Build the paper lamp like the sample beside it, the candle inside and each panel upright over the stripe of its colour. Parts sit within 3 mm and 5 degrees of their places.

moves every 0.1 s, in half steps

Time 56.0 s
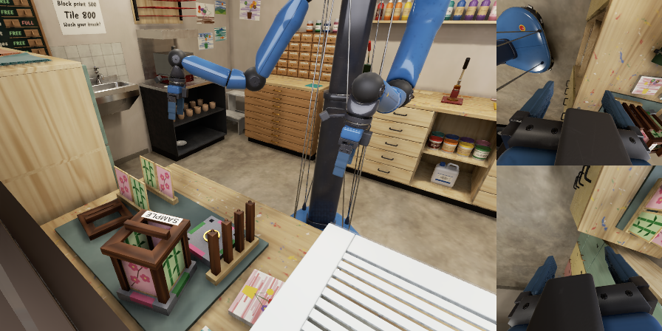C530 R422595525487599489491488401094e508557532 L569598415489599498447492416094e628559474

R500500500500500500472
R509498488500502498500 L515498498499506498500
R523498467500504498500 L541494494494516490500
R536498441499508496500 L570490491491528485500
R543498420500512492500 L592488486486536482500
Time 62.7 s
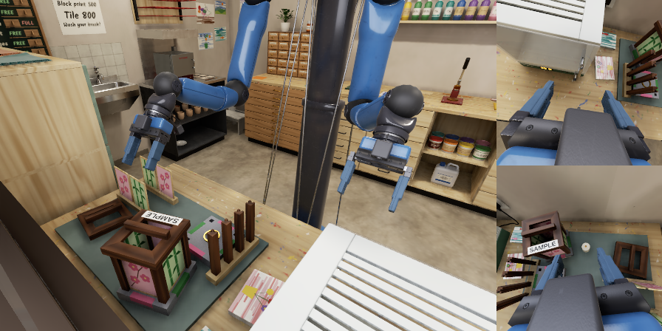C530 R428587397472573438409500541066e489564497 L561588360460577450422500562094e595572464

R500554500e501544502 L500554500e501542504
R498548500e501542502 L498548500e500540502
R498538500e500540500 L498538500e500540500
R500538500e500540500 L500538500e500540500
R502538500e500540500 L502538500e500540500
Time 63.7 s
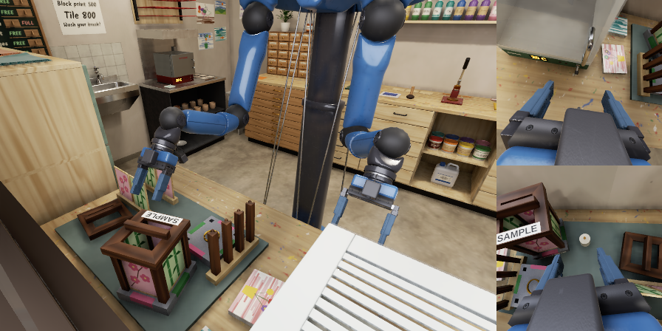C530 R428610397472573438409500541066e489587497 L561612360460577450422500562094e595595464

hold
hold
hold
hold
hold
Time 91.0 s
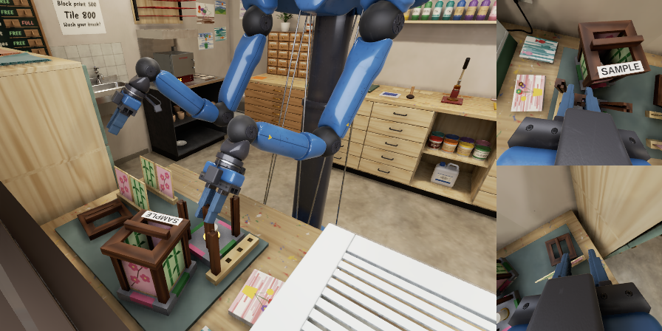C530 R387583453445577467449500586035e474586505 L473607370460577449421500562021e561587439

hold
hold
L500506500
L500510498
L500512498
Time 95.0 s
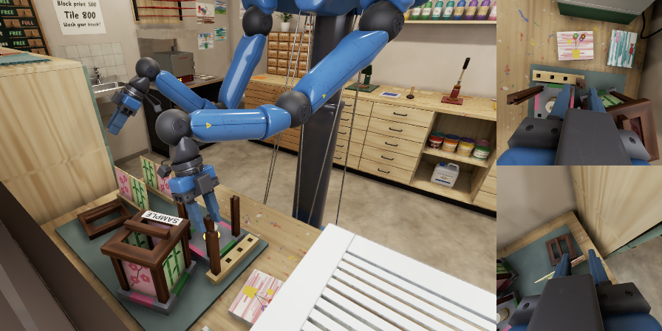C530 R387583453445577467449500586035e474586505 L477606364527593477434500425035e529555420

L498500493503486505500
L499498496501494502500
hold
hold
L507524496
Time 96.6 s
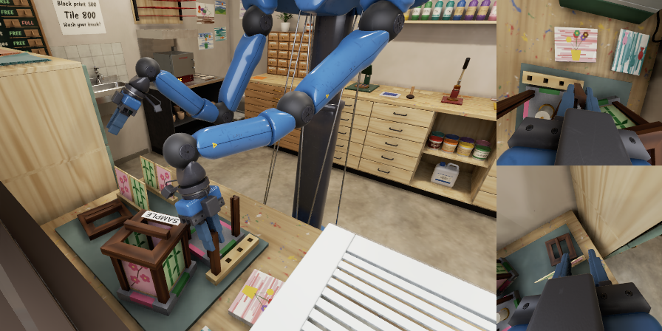C530 R387583453445577467449500586035e474586505 L480618360526594479438500422021e531554417

L500476500
L500458500498502500500
L501456502498516500500
L507464506500530500500
L515470512500544498500
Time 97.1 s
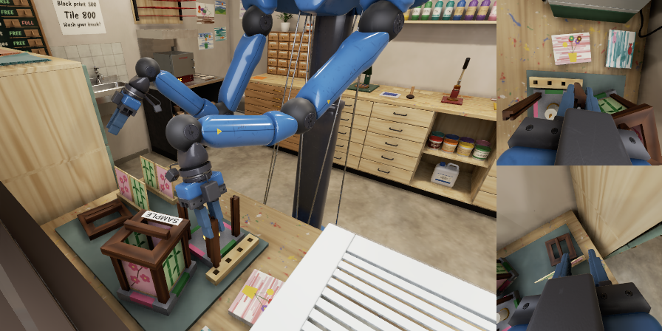C530 R387583453445577467449500586035e474586505 L481608361522594474425499433021e533559419

L526474519500554498500
L538482530500558500500
L546486540500562500500
L551490550500562498500
L554492557500560498500
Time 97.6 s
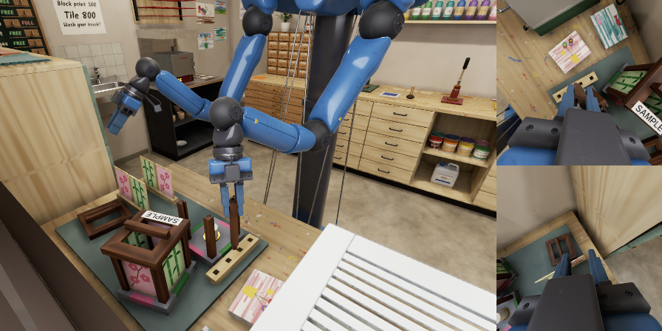C530 R387583453445577467449500586035e474586505 L492603371504594466401499485021e549578430

L551496560500560498500
L546500563500562498500
L536502563500562500500
L526504562500562500500
L512504561500562498500
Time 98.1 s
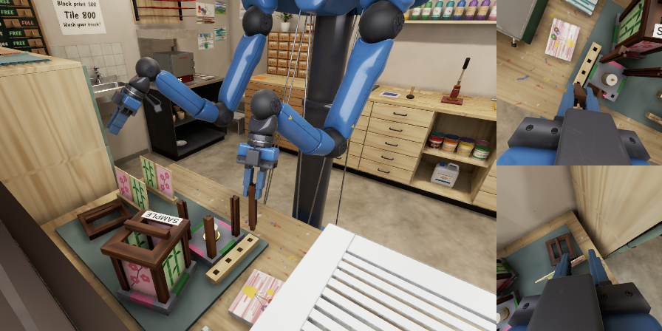C530 R387583453445577467449500586035e474586505 L502603389484594469410500544021e567590442

L498504555502560499500
L483502549502560500500
L472502545500562500500
L460500537500562500500
L449498530502560500500
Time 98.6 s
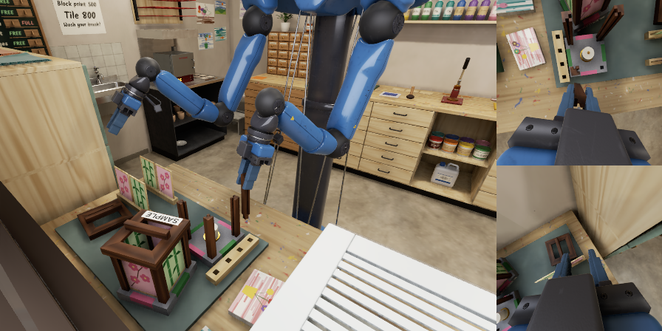C530 R387583453445577467449500586035e474586505 L495603401470594483450500587021e571592445

L440498526500560500500
L437498521500562500500
L436498517500562500500
L436498515500560500500
L443498512500560500500
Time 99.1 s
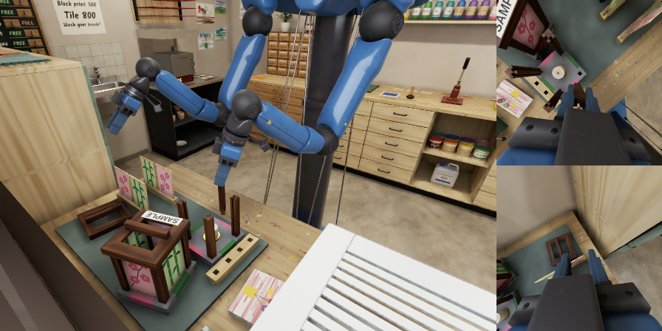C530 R387583453445577467449500586035e474586505 L478603407467594503507500600021e560587440

L452500511500562502500
L463506507501560502500
L474510506500556500500
L486510505500546500500
L495510505500536500500
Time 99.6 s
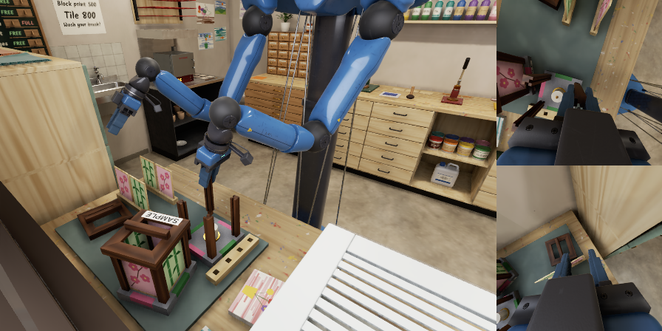C530 R387583453445577467449500586035e474586505 L470606409472594520556499583021e550581434

L500514502500520500500
L502516500500508502500
L502510500
L502502500500500500500
hold
hold
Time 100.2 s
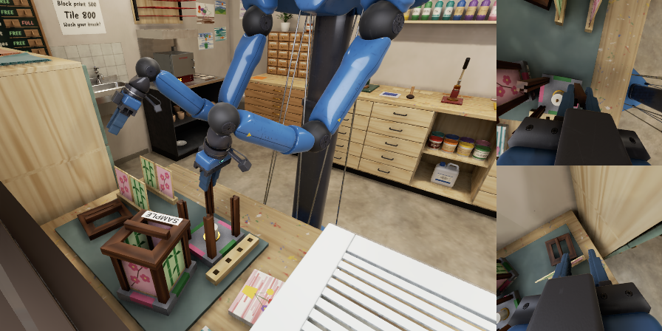C530 R387583453445577467449500586035e474586505 L470608409473594522561499579021e551581434

L500508500500502500500
L500516500500502498500
L502520500
L500518500
L500510500
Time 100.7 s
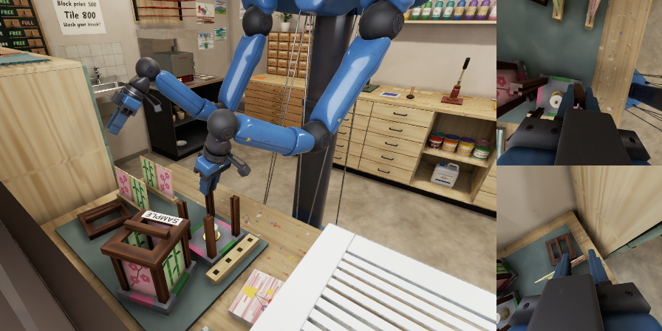C530 R387583453445577467449500586035e474586505 L470612409474594522562499578021e551581434

hold
hold
L502508500
L502516500
L500516500
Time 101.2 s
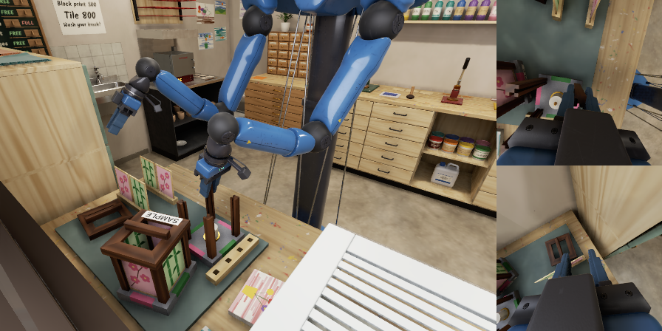C530 R387583453445577467449500586035e474586505 L470615409474594522562499578021e551581434

L500512500500502500514
L500508500
hold
hold
hold
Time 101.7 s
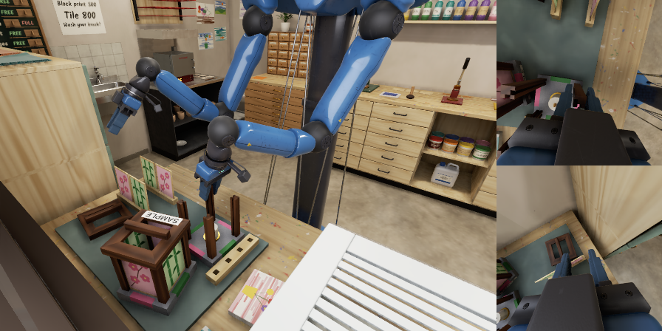C530 R387583453445576467449500586035e474586505 L470616409474594522563499578035e552581434

hold
L502494500
L509474496
L515454489
L513446491501500504500
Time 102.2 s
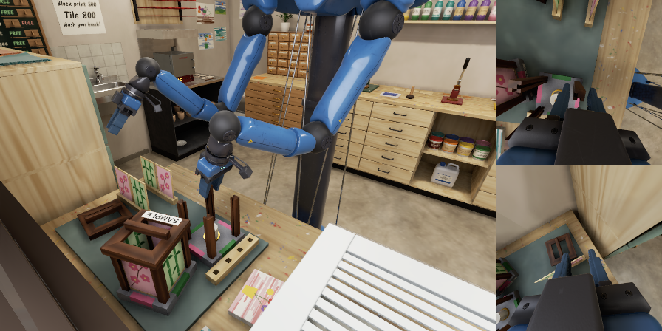C530 R387583453445577467449500586035e474586505 L471611407474594522563499578035e552581433

L500450498506500510493
L472464522512500517500
L442476549515500524500
L421488569518500527500
L408496580519500530500
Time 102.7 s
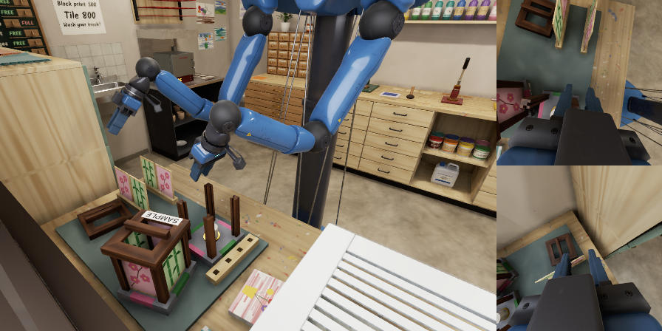C530 R387583453445577467449500586035e474586505 L461603416458585532563501578028e550581434

L407504584517502529500
L409510582516502527500
L410514580513500522500
L415518575510500517500
L431516561507500514500
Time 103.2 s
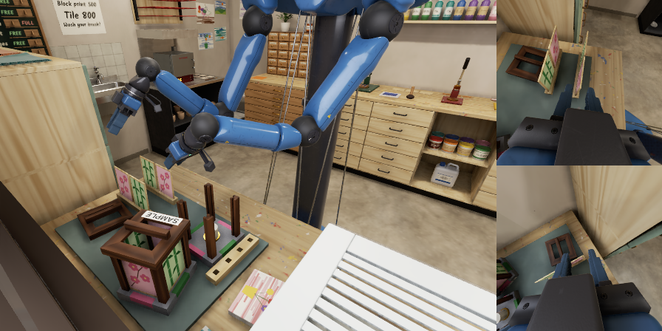C530 R387583453445577467449500586035e474586505 L436606439442569544563504578028e544578440

L448510545506500510500
L465506530503500505500
L479502519501500504500
L489502510
hold
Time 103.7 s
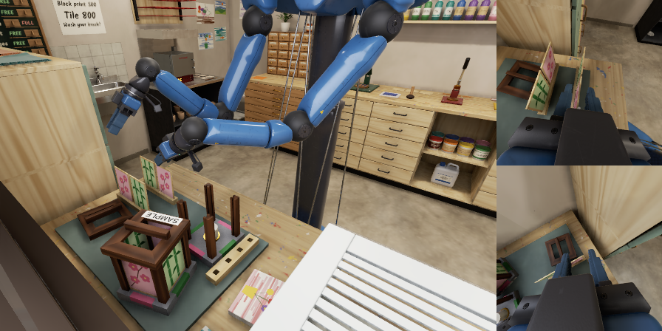C530 R387583453445577467449500586035e474586505 L426608447439564546563505578028e539575443

hold
hold
L495522505
L487546511
L486550513
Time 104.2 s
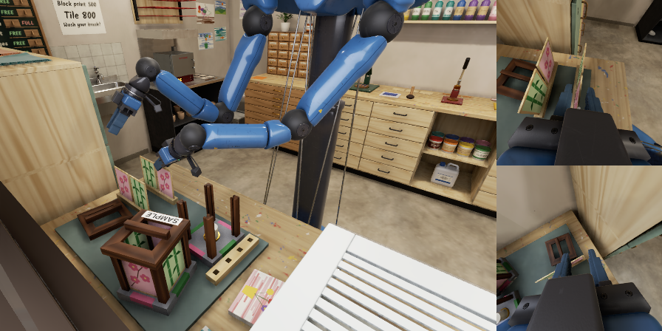C530 R387583453445577467449500586035e474586505 L425614448439564546563505577028e538575443

L487544511500498500472
L492526506
hold
hold
hold
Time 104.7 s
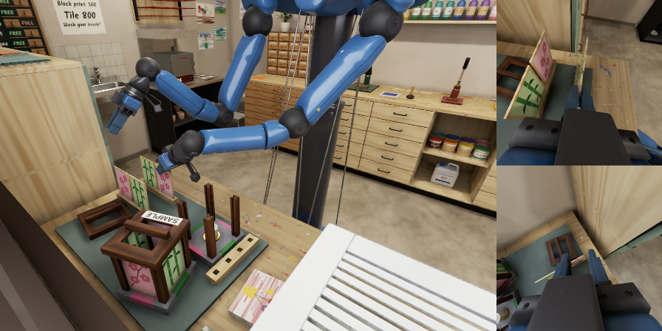C530 R387583453445577467449500586035e474586505 L423619449438564545562505578007e536573444

hold
L500496500
L500478502
L502454500
L510436492502500500500
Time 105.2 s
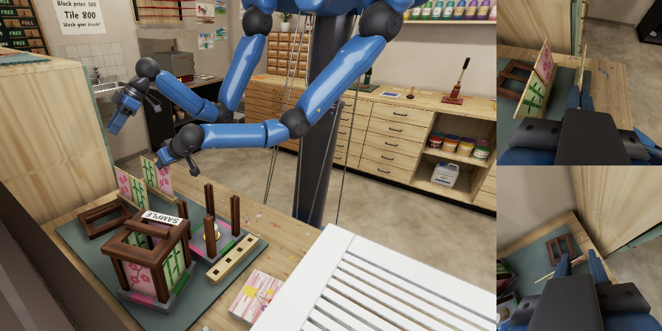C530 R387583453445577467449500586035e474586505 L423612449438564545562505578006e537574444

L523426483
L539420469
L554418456504502501500
L563420448
L568426443504500501500
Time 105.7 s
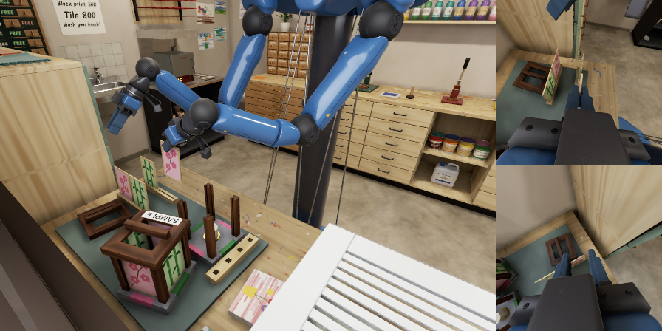C530 R387583453445577467449500586035e474586505 L437590438437563546562504578006e543578440

L571430440504500501500
L571436438
L574442434504500501500
L577450433
L580458429504502501500
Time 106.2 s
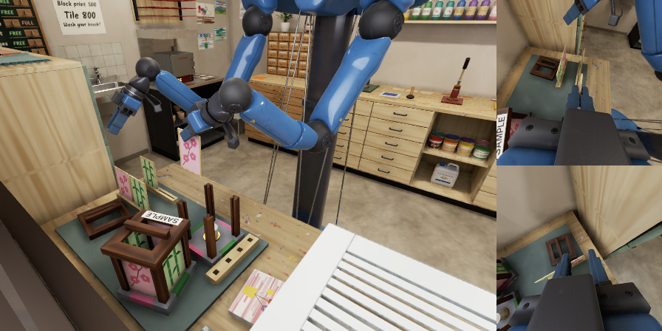C530 R387583453445577467449500586035e474586505 L458574420436561548562503579006e551580431

L582466428504502501500
L582478428504500501500
L579492433504500499500
L563506448
L544518466502500500500
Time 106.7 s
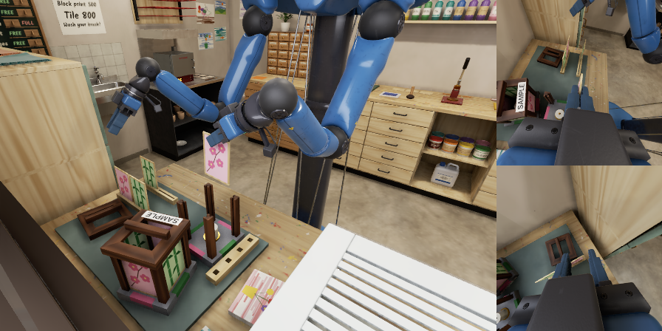C530 R387583453445577467449500586035e474586505 L478571402436559549561500579006e559581422

L523524483
L507524496
L500514500
hold
hold
hold
